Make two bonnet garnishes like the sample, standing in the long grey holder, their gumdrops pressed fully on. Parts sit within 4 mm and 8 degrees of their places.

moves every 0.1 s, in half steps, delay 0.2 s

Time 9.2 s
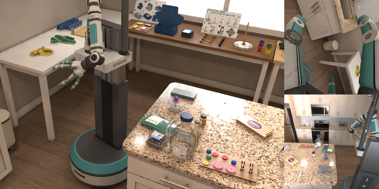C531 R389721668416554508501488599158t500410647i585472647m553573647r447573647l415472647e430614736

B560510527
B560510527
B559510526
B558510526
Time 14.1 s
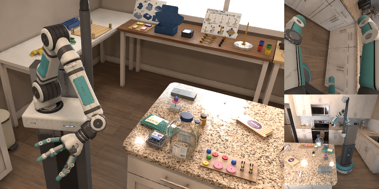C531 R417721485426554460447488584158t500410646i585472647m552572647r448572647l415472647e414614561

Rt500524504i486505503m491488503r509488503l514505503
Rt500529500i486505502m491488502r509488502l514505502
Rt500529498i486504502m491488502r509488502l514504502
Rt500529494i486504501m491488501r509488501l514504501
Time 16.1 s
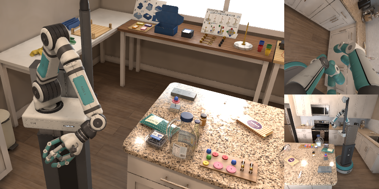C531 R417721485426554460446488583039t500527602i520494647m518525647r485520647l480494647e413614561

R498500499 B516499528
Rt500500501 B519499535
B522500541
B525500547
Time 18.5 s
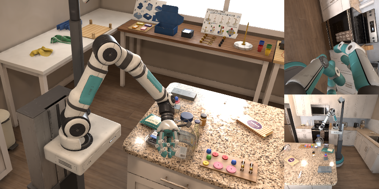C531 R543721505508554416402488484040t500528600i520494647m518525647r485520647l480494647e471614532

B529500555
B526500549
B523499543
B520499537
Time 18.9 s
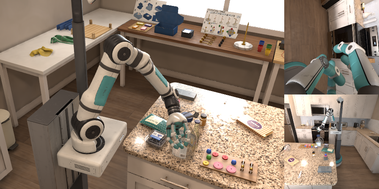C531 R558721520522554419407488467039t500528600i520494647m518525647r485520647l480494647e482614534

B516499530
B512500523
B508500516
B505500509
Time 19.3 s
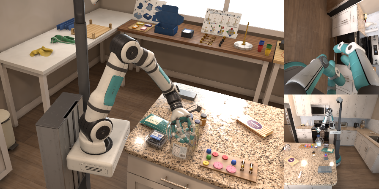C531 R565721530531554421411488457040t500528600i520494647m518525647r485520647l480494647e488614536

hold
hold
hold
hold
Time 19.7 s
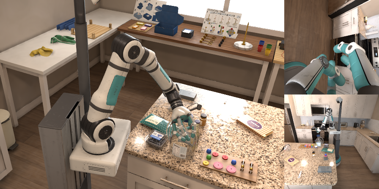C531 R566721533533554422412488455039t500528600i520494647m518525647r485520647l480494647e490614537

hold
hold
R503500503507508497500
R512502509516516493500
R523506515525526487500
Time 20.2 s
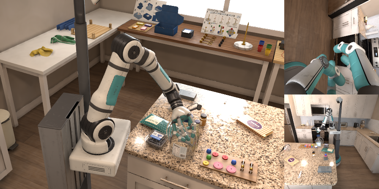C531 R566721533532554422411488455039t500528600i520494647m518525647r485520647l480494647e490614537

R532508523534534485500
R539510529539538482500
R545510530541542482500
R548512533541544482500
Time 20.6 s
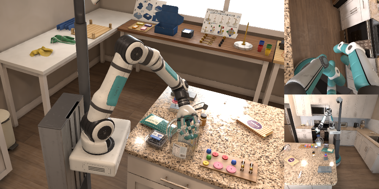C531 R572723538522567429403505475040t500528600i520494647m518525647r485520647l480494647e493615537

R550514533541546482500
R555516532540546484500
R557516531540546484500
R561518531540548484500
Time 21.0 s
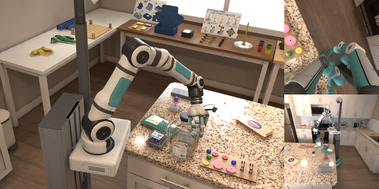C531 R584728547509586449404520518039t500528600i520494647m518525647r485520647l480494647e502620537

R563520530538548486500
R568522527537548488500
R570524525537548489500
R573524522537550489500
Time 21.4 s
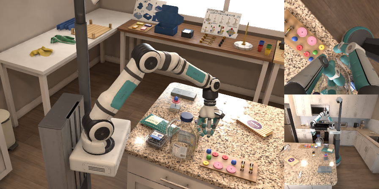C531 R597732554504595470417520552040t500528600i520494647m518525647r485520647l480494647e509624536

R574524516537550489500
R578524510537550491500
R580526507537552491500
R582530501536552493500
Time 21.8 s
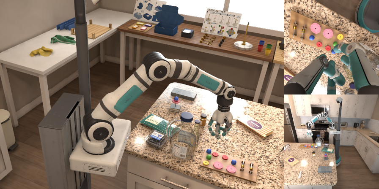C531 R613738559505600496444506583039t500528600i520494647m518525647r485520647l480494647e520632534

R581532495536552495500
R579540486533552497500
R578548480533552497500
R571560474533552499500
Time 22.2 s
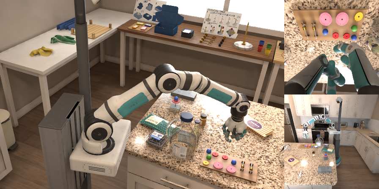C531 R632745560511598519481483597039t500528600i520494647m518525647r485520647l480494647e531643530

R564570469533550501500
R551576470526540502500
R536576475520530502500
R517562487512518501500
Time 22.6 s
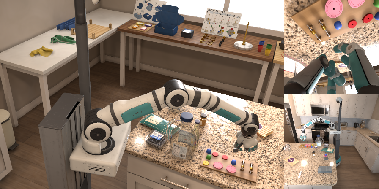C531 R648759555520591535517461590039t500528600i520494647m518525647r485520647l480494647e541658524

R504544493
R497522497
hold
hold
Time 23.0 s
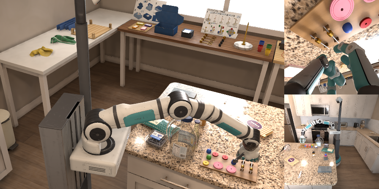C531 R652771553524589540528455585039t500528600i520494647m518525647r485520647l480494647e546669521

hold
hold
hold
R496496499
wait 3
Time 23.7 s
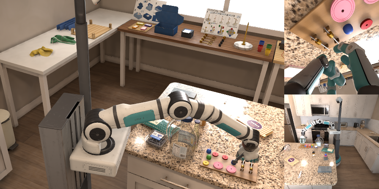C531 R652771553524589539527455585039t500528600i520494647m518525647r485520647l480494647e546669521

Ri498501500l502501500
hold
hold
Ri499500500l501500500
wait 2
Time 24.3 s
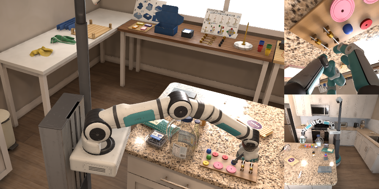C531 R652771553524589539527455585039t500528600i518495647m518525647r485520647l482495647e546669521

hold
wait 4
R495512503500502500500t500500501
R492528507t500501500
R490542508500504500500t500501500
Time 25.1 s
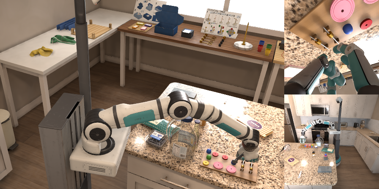C531 R652772553524589539527455585039t500528600i518494647m518525647r485520647l482494647e546669521

R491544506t500500499
R491540504
R494536501t500500501
R496526499
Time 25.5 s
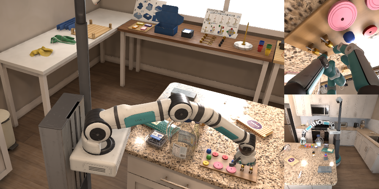C531 R651781555525589539529455584040t500528600i518494647m518525647r485520647l482494647e547673522

R498518500
Rt500500499
hold
hold
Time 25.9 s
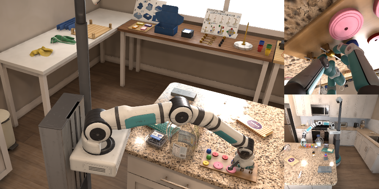C531 R651787555525589539529455584040t500529601i518494647m518525647r485520647l482494647e548677522

R497498497
Rt500500501
Rt500500502
Ri498501500l502501500
Rt500500499
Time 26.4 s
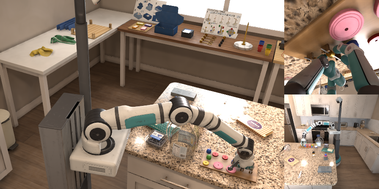C531 R651787555525589539529455584040t500529600i518494647m518525647r485520647l482494647e548678522

Ri498501500l502501500
Ri498500500l502500500
Ri498500500l502500500
Rt500500501i498500500l502500500
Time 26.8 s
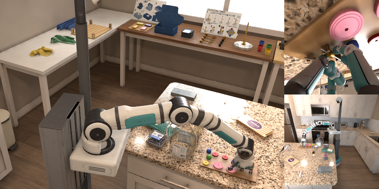C531 R651787555525589539529455584040t500529600i516495647m518525647r485520647l484495647e548678522

Ri498501500l502501500
Ri498501500l502501500
hold
Rt500499499i497500500l503500500
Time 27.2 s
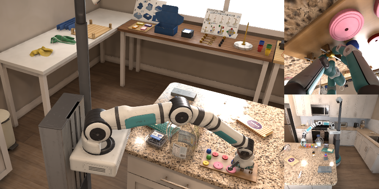C531 R651787555525589539529455584040t500529601i515495647m518525647r485520647l485495647e548678522

hold
Ri497499500l503499500
hold
R498488500t500500499i497498500l503499500
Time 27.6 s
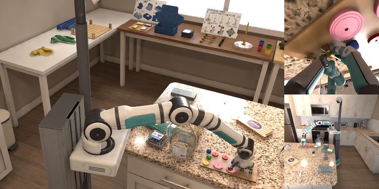C531 R651787555525589539529455584039t500528600i514496648m518525647r485520647l485496648e548678522

R498472500
R499452512497496497500
R503434535489486494500
R508426559481476492500
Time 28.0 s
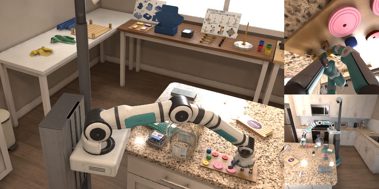C531 R651783555525589539529455585039t500528599i514494649m518525647r485520647l485494649e548676522

R511424574476470489500
R511426582473468484500
R508430588469468483500
R503434593465468482500
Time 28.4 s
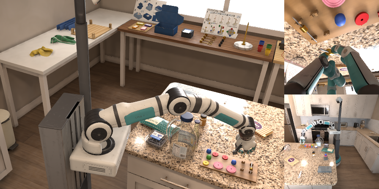C531 R653768569525592530509467594039t500528599i514493649m518525647r485520647l485494650e545670530

R502440597461470480500
R498448594462472478500
R494454587464476478500
R494462568471482482500
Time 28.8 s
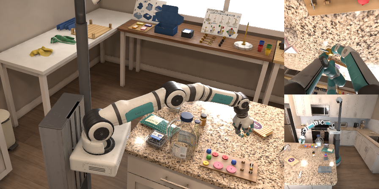C531 R655755589534593511483494598039t500528599i514493649m518525647r485520647l486494650e541671544

R494474548481488486500
R497484526490492492500
R496490509
R497496497498500498500
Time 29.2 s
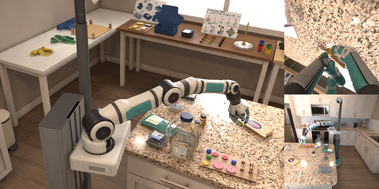C531 R655748603544590499472516595039t500528599i514493649m518525647r485520647l486494650e538675555

hold
hold
hold
hold
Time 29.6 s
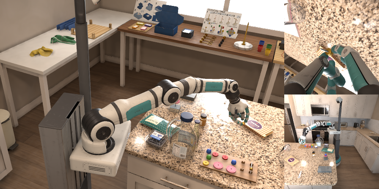C531 R655747603546589498471517594039t500528599i514493649m518525647r485520647l486494650e537676556

R495498497
hold
R495498497
hold
hold
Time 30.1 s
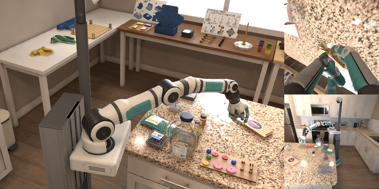C531 R655748603546589498471517594039t500528599i514493649m518525647r485520647l486494650e537675556

hold
hold
B495502500
B487506500
R492494498 B478511500
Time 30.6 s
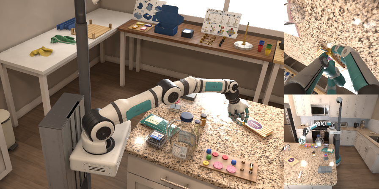C531 R654748603546589498471517594039t500528599i514493649m518525647r485520647l486494649e537675556

B469516501
B462519501
B456522501
B452524501
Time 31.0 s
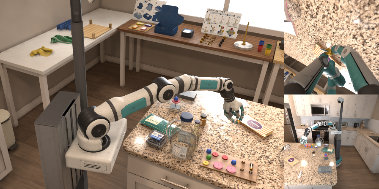C531 R647747609546589498471517594039t500528599i514493649m518525647r485520647l486494650e529674562

R497498495 B450525502
B449525502
B449525501
B452524501
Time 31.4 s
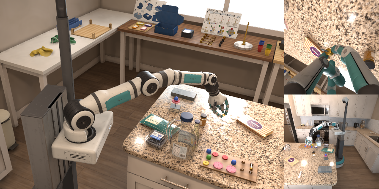C531 R628747624546589498471517594039t500528599i514493649m518525647r485520647l486494650e511674576

B456522501
B461519501
B468516501
B476512501
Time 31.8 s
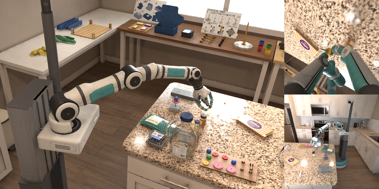C531 R608747639546589498470517594039t500528599i514493649m518525647r485520647l486494649e492675590

B484508500
hold
B499505500
B502511501
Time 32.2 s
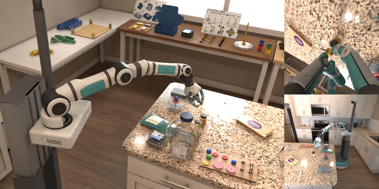C531 R598747646546589498470517594039t500528599i514493649m518525647r485520647l486494649e481675597

B502521501
B503530501
R495498505500500500500 B503538501
B503544501
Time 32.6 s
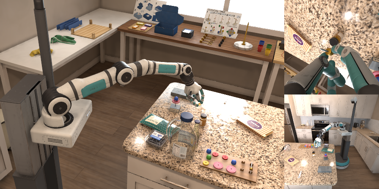C531 R599747650546589498470517594039t500528599i514493649m518525647r485520647l486494649e482676602

B504549501
B505554501
R497496495 B505558501
B505560501
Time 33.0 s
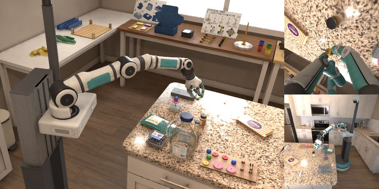C531 R603748670545589499470517594039t500528599i514493649m518525647r485520647l486494649e487676621

B505560501
B505559501
B505557501
B505553502
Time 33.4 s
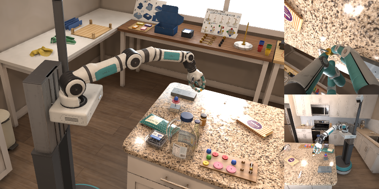C531 R609748696545589499470517594039t500528599i514493649m518525647r485520647l486494649e493675646

B504548502
B504543501
B503536500
B502528500
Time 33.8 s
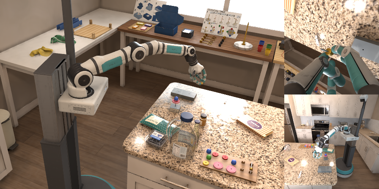C531 R615748720545589499469517594039t500528599i514493649m518525647r485520647l486494649e499675669

B502519501
B501511501
hold
hold
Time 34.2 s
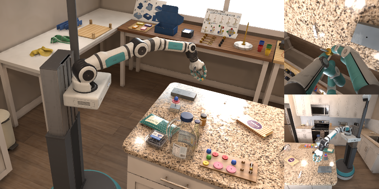C531 R618748733545589499469517594039t500528599i514493649m518525647r485520647l486494649e502674682

hold
hold
hold
hold
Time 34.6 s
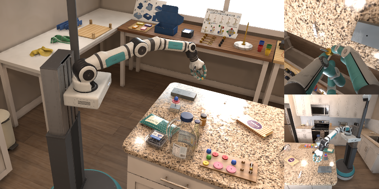C531 R618747733546589499469517594039t500528599i514493649m518525647r485520647l486494649e502674683

hold
hold
R481500502492496500500
R465506508482494500500
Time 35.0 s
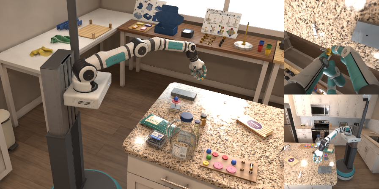C531 R618748733545589499469517594039t500528599i514493649m518525647r485520647l486494649e502675683

R447508516470490497500
R434510517460484497500
R424512519452480495500
R422514518448478492500
